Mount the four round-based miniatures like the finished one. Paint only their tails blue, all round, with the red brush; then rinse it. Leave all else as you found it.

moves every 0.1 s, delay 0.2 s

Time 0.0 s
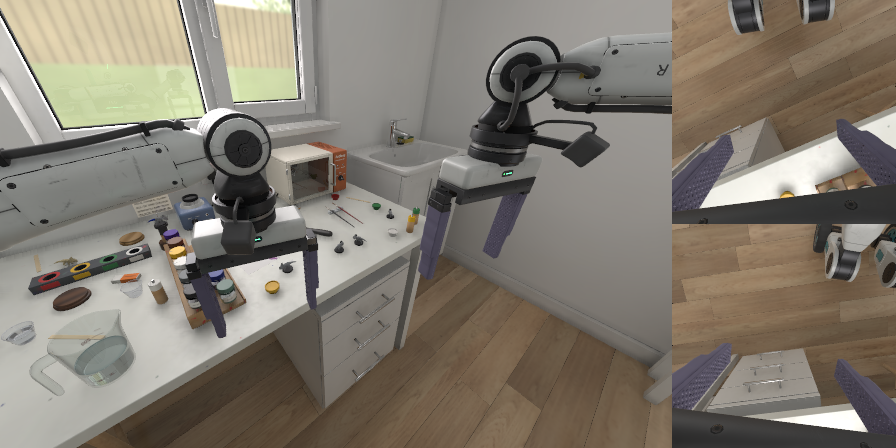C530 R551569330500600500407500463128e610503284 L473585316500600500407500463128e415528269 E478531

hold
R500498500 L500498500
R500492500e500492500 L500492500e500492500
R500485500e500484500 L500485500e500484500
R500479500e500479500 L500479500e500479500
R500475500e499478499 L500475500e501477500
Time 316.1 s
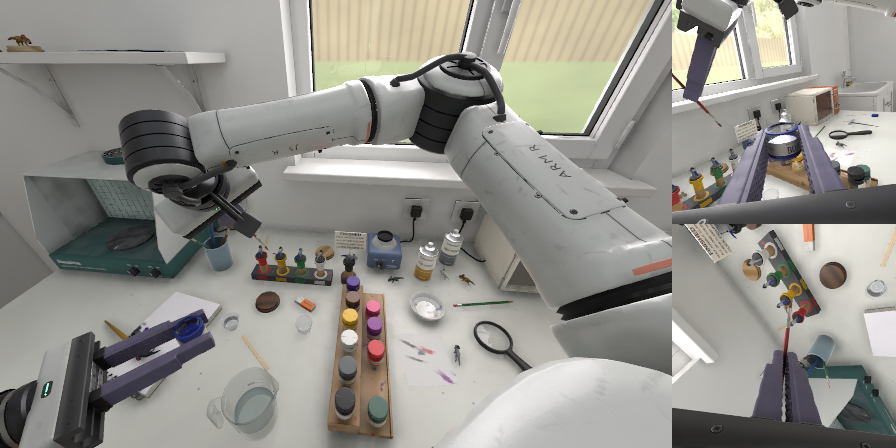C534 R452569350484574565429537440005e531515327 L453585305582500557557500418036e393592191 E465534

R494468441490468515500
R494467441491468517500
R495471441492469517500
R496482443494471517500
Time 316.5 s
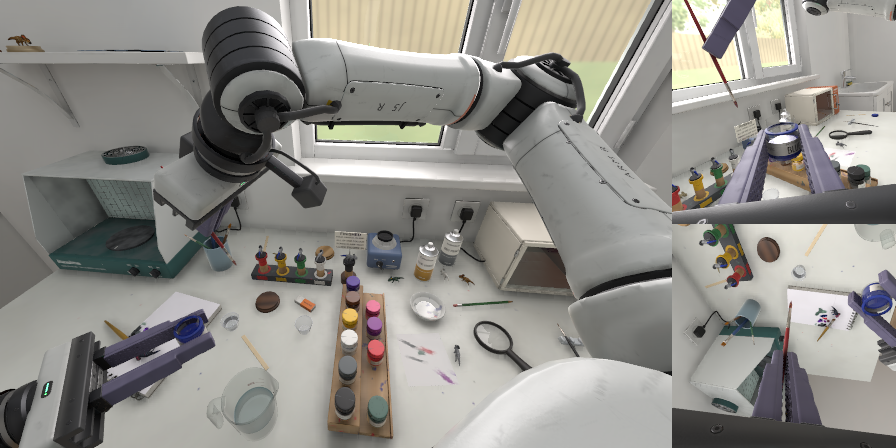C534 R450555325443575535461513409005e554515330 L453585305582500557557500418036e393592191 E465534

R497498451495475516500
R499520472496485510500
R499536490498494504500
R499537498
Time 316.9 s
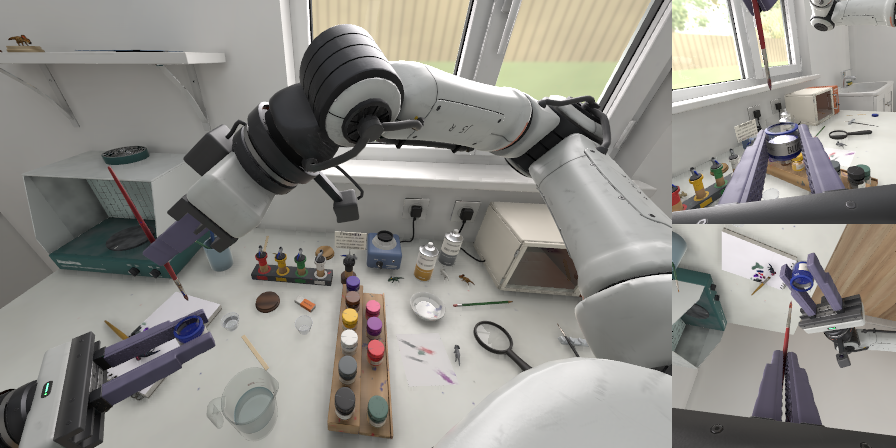C534 R449550303420560503497501400005e568525332 L453585305582500557557500418036e393592191 E465534

R500528499
R500514499
hold
hold
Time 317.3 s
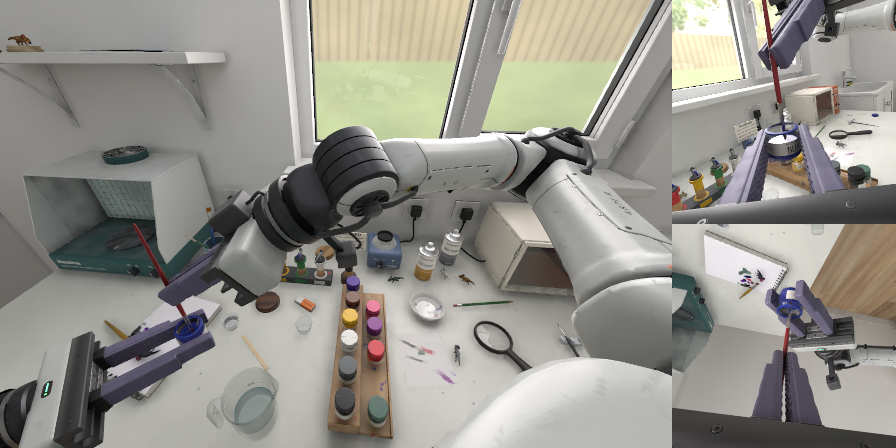C534 R449564301419558500500500400005e571534333 L453585305582500557557500418036e393592191 E465534

hold
hold
R500482501e500488498
R500464503500501499500
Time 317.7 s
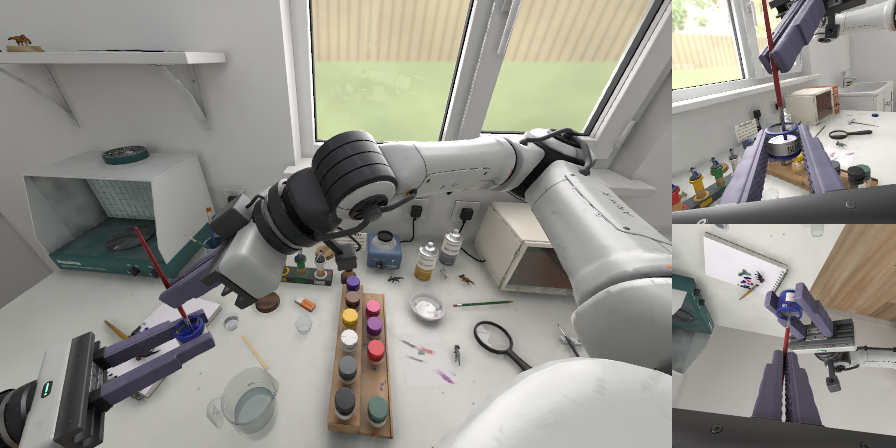C534 R449564301419558500500500400005e571535333 L453585305582500557557500418036e393592191 E465534

R502458513499505495500
R505465527497510489500
R509491543495517484500
R512519554495523480500
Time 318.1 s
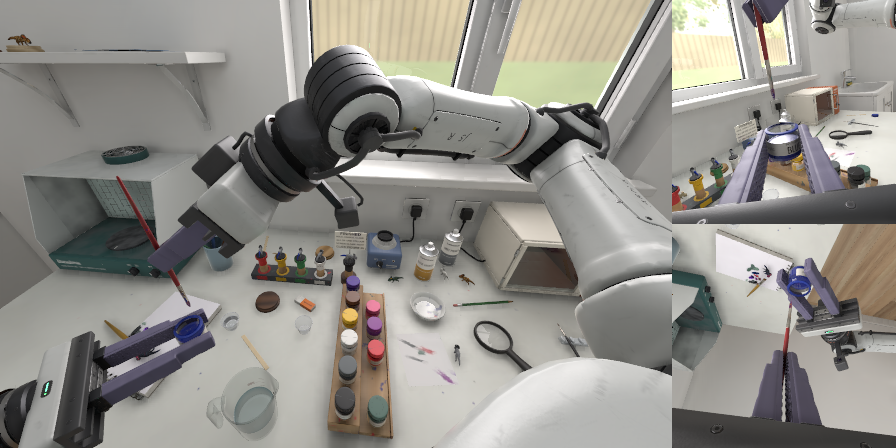C534 R449550306422563504494499400005e570527332 L453585305582500557557500418036e393592191 E465534

R513533559497526479500e478486499
R514534560498527479500
R515533559500528480500
R515533559502529481500
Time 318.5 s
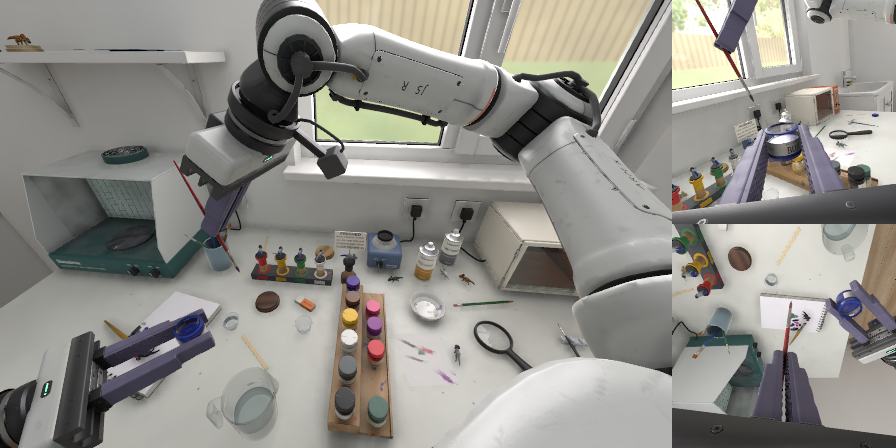C534 R455557329449583521461499408005e562520331 L453585305582500557557500418036e393592191 E465534

R515532560505529482500
R515532559506529483500
R515531559508529484500
R515529558510528484500
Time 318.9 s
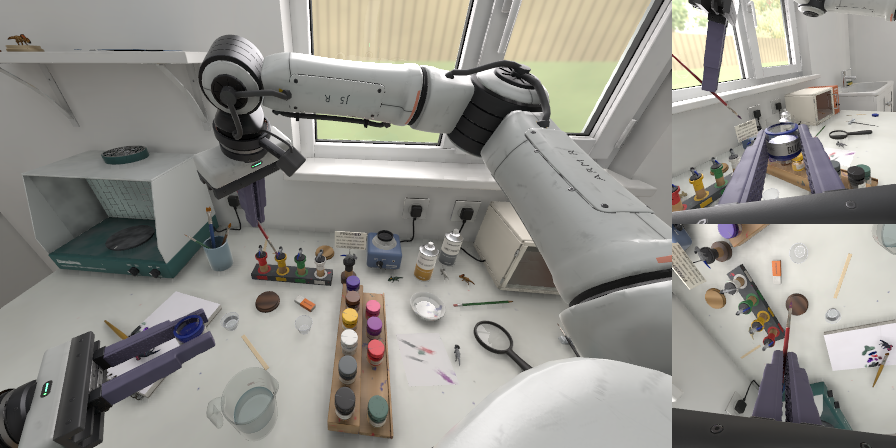C534 R461571355487592537428517433005e547517331 L453585305582500558558500418036e393592191 E465534

R513527552511525486500
R511524545512521488500
R510522539511518490500
R507524531509513492500
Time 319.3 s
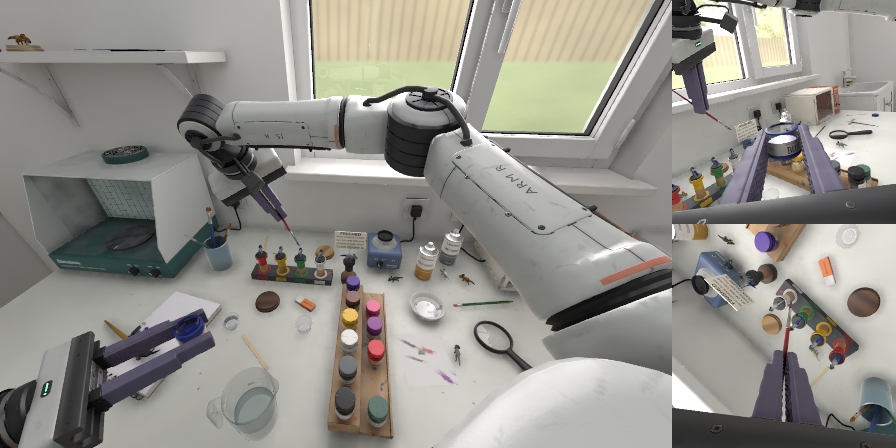C534 R467583378525586545414541470005e526522328 L453585305582500558558500418036e393592191 E465534

R505527524508510494500
R504529519507507495500
R502532512504504497500
R501529506502501498500
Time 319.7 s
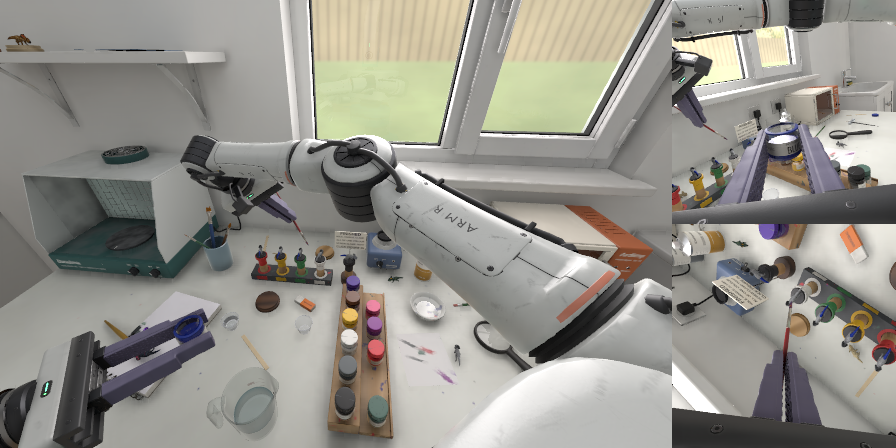C534 R471594390544576548415553493005e507534321 L453585305582500558557500418036e393592191 E465534

R500517503
R500505502501500500500
hold
hold
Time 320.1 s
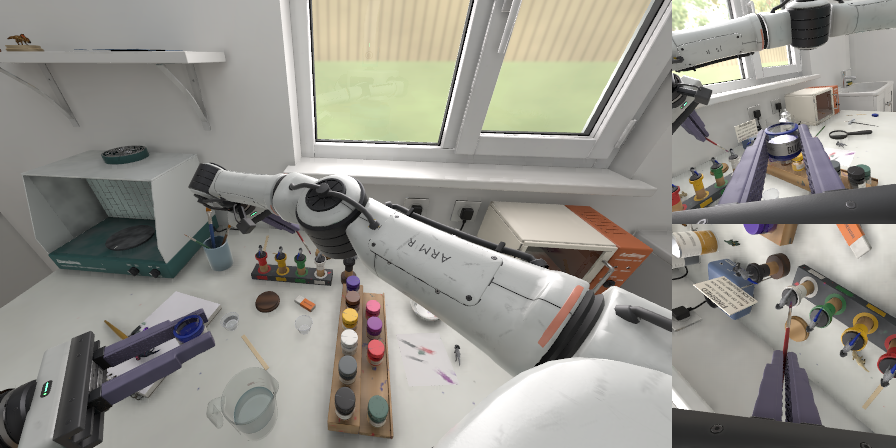C534 R471603393547574549417555496005e500545316 L453585305582500557557500418036e393592191 E465534

R503506502
R507511504
R508512503
R508509501
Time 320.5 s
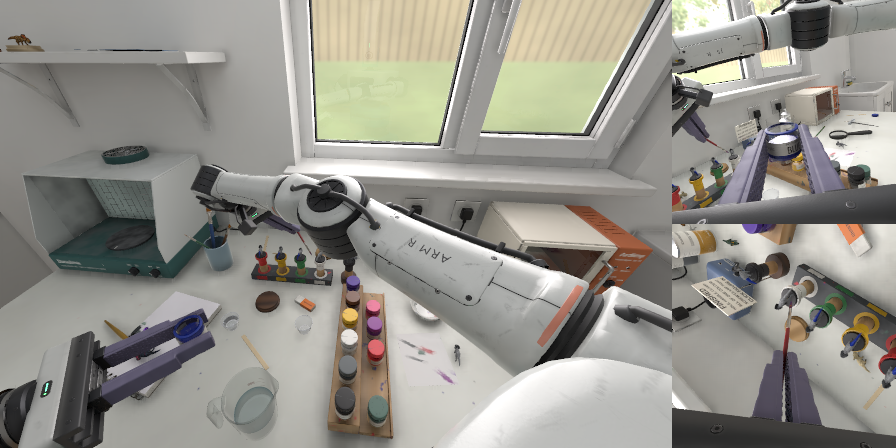C534 R472605393547574549417555497005e500545316 L453585305582500557557500418036e393592191 E465534

R507504499
R505501498
R503500498
hold
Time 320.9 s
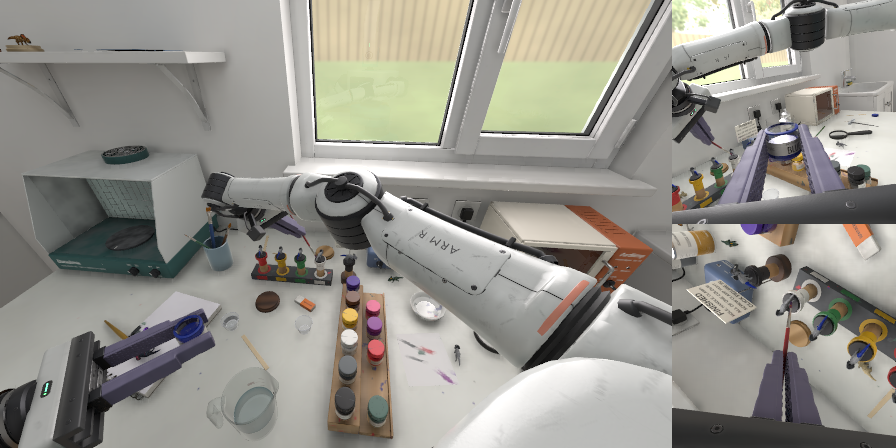C534 R475608394547574549417555497005e506545320 L453585305582500557557500418036e393592191 E465534

R500499499
R499499497
R499500496
R499501496
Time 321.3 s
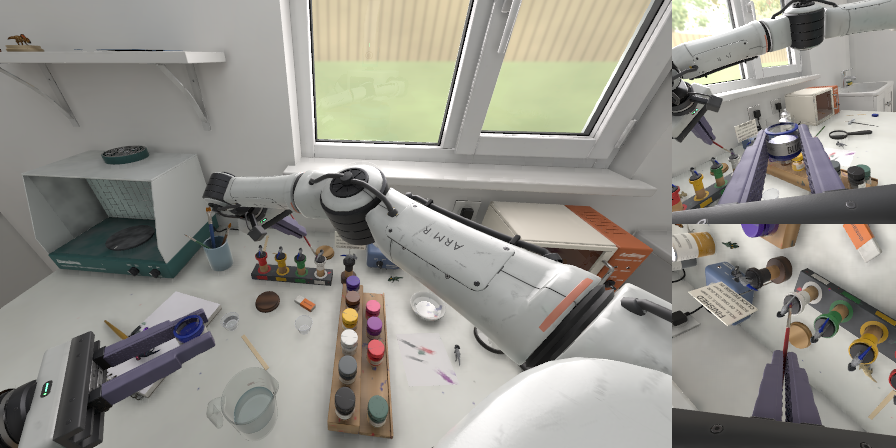C534 R476608393547574549417555497005e507544322 L453585305582500557557500418036e393592191 E465534

R499501496
R498500496
R499500496
R498501495
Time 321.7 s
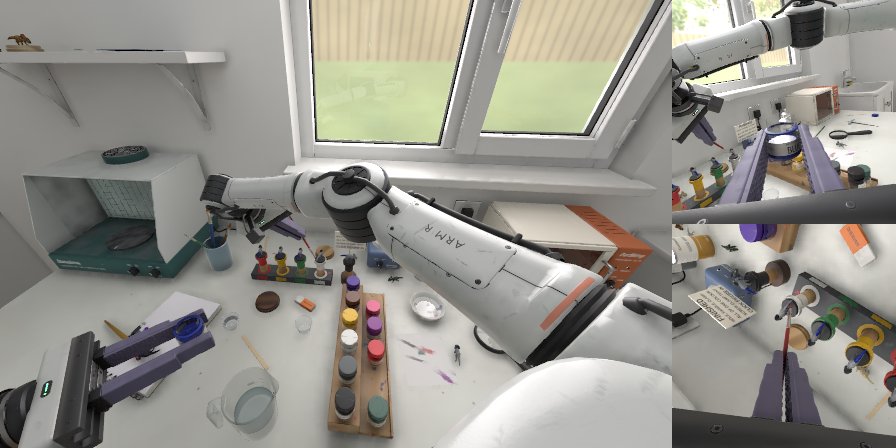C534 R475608391547574549417555497005e508543322 L453585305582500557557500418036e393592191 E465534

R499501496
R498501496
R498500497
R496498499
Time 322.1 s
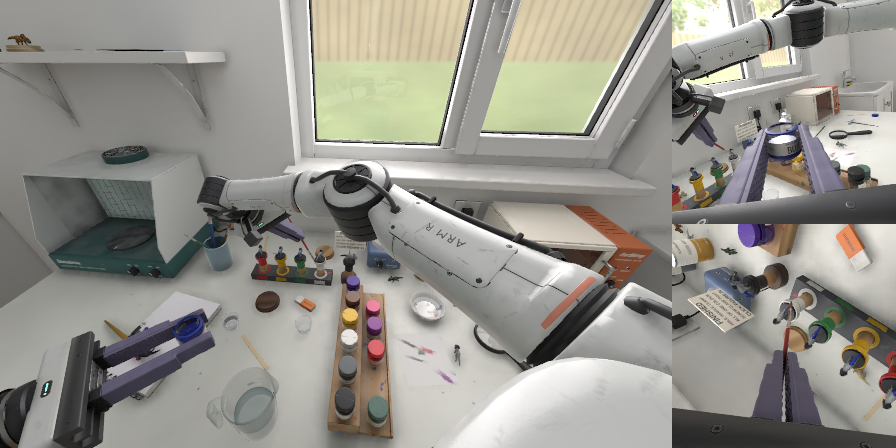C534 R474608389547574549417555497005e508543322 L453585305582500557557500418036e393592191 E465534

R496495503
R497493506
R503492507
R508494506
